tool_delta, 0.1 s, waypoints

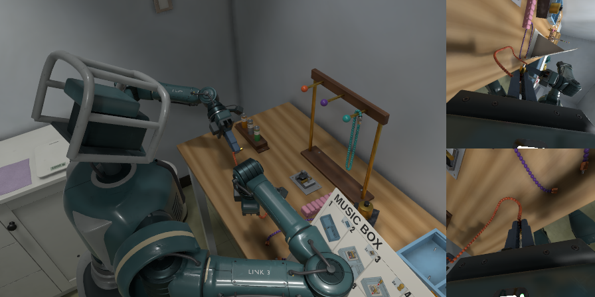R 0 801 646, 2 96 27, -6 27 -96, 6. L -38 741 845, 38 50 -78, 21 -87 -45, 6. Base. Camera 1690, -7 65 75, 99 11 0

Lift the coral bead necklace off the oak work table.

R515469461530492480497 L492518508500499500494 B499500500
